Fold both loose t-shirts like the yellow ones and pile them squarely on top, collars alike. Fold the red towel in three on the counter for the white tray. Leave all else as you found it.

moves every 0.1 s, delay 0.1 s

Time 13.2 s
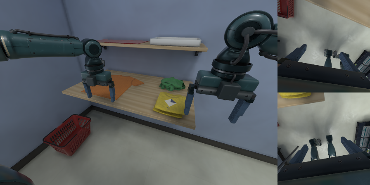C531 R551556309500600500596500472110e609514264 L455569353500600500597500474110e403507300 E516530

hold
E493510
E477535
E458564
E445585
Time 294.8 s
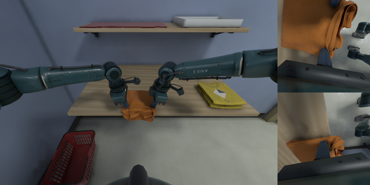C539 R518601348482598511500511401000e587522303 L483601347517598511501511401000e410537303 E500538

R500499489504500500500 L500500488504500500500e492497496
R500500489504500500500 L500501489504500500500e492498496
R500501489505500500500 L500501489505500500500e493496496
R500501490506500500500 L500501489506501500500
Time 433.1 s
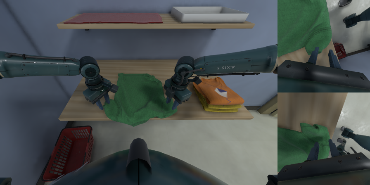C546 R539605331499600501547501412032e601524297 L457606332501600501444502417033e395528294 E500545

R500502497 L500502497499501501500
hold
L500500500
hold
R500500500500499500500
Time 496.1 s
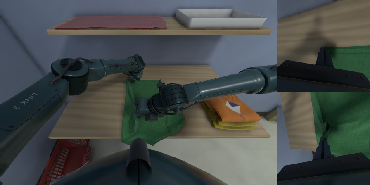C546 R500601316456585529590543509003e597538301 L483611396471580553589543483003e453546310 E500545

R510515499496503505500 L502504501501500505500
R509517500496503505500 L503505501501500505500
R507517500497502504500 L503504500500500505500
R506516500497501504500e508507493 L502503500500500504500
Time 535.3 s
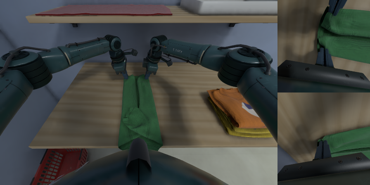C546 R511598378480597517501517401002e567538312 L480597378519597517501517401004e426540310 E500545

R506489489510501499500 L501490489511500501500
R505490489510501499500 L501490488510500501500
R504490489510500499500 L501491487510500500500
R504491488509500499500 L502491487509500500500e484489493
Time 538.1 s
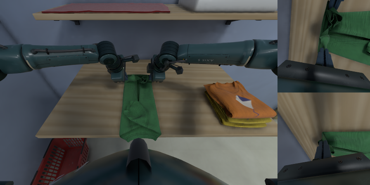C546 R515588364482585549500550413002e591528306 L482587364517585549501550413004e406531304 E500545

B438500500
B437500499
B440500499
B446500499
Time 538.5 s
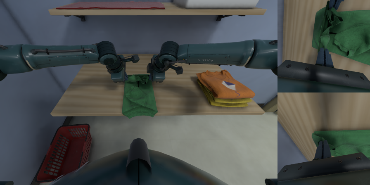C546 R515587364482585549500550413002e591528307 L482587364517585549501550413004e406531305 E500545

B455500500
B467500500
B481500500
hold
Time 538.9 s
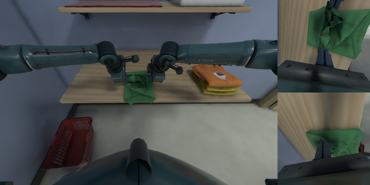C546 R515587364482585549500550414002e591528305 L482587364517585550501550413004e406531303 E500545

hold
B500500500
hold
hold
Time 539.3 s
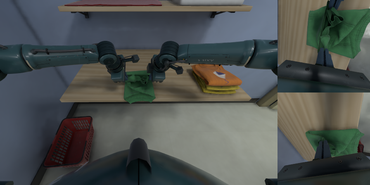C546 R515588364482585549500550413002e591528304 L481587364517585549501550413004e406531302 E500545

hold
hold
hold
hold
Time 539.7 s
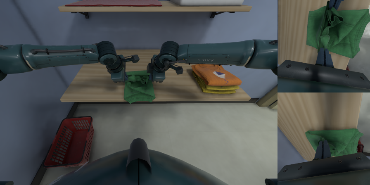C546 R515587364482585549500550413002e591528304 L482587364517585549501550413004e406531302 E500545

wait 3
R500501498502500500500 L500501498502500500500
R500502496503500500500 L500502496503500500500
R501504494505500500500 L500504494504500500500
R501505493506500500500 L500505492506500500500
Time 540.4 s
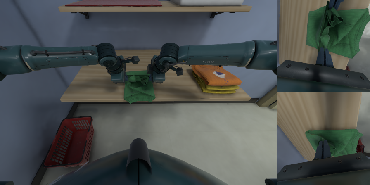C546 R515588363482584551500552415002e592528304 L482588363517584551501552415004e406532302 E500545

R500506491507499500500 L500507490508500500500
R500506490508499500500 L500507489508500500500
R500507489508500500500 L500507488508500500500
R500507489508500500500 L500507488508500500500
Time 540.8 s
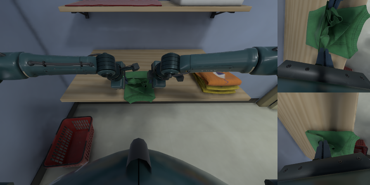C546 R515590360482578559501560420002e594530302 L482590359517578560501560420004e403534301 E500545

R500507488508500500500 L500508488507500500500
R500508488507500500500 L500509489507500500500
R500508489507500500500 L500508489507500500500
R500509489506500500500 L499509489506500500500
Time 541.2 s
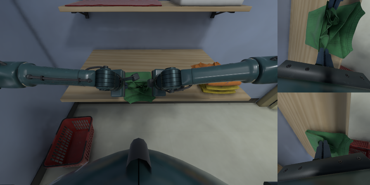C546 R515593355482571568501569428002e596534302 L482593354517571568501569428003e401538300 E500545

R500508490506500500500 L500508490505500500500
R500507491505500500500 L500507491505500500500
R500505494503500500500 L500505493504500500500
R500504496502500500500 L500504495502500500500e500502500
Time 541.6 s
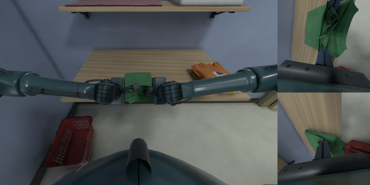C546 R515597350481565574501575434002e597538302 L482597350517565574501575434003e400542299 E500545

L500502498501500500500e502498501
R500501499 Le501497501
hold
hold
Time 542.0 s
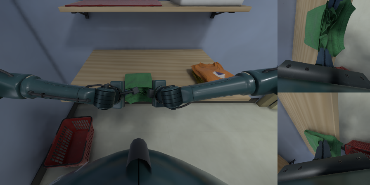C546 R516598349481563575501576435002e597540302 L482598349517563576501577436003e401542299 E500545

hold
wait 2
R500501500 L500501500
L500502500
R500502500
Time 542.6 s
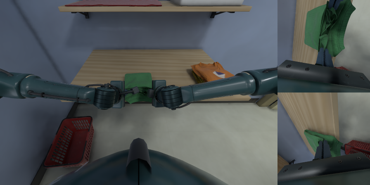C546 R516598349481564575501576435002e597540302 L482598349517563575501576436003e401542299 E500545

R499502500 L500502500
R499502499 L501502500
R500502499 L501502500
R500502500 L500502500
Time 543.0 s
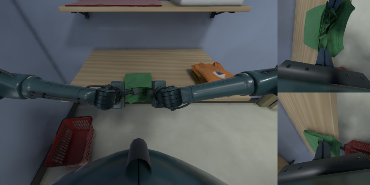C546 R515599349481564575501576435002e596540302 L482599349517563575501576436003e401543299 E500545

R500502500
R500502500 L500502500
R500502499 L500502499
R500502498 L500502498
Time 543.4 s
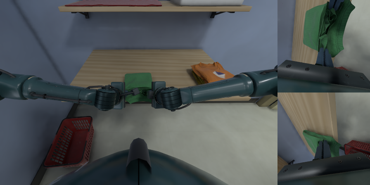C546 R515600349481564575501576435002e596541302 L482600349517563576501577436003e401543299 E500545

R499502497 L500502497
R500501497 L500502496
R500501496 L500502496
R500502496 L500502496
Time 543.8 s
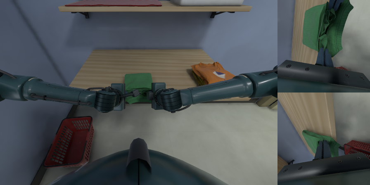C546 R515600348481563575501576435002e596541302 L482600348517563576501577436003e401544299 E500545

R500502496 L500502496
R500502497 L500502496
R500502497 L500502496
R500502496 L500501496
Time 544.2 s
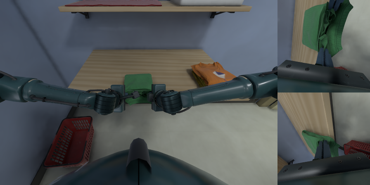C546 R515601346481563575500576436002e596542302 L482601346517563576501577436003e401544299 E500545

R500501495 L500501496
R500502496 L500502496
R500502496 L500502496
R500501496 L500501496
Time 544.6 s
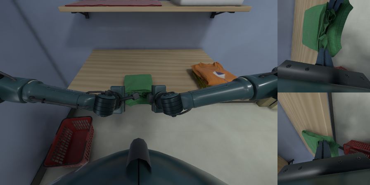C546 R515601345481563575501577436002e597542302 L482601345517563576501577436003e401545299 E500545

R500502497 L500501497
L500501498
R500501499
hold
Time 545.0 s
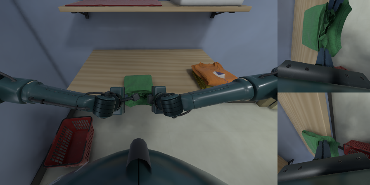C546 R515601344481563575501577436002e597543302 L482601343517563576501577436004e401545299 E500545

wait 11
R501501500500500499504
R501500500500500499507 L500499500500500500505
R501499500 L500498500
R501499499499501500506 L500497500500500500507
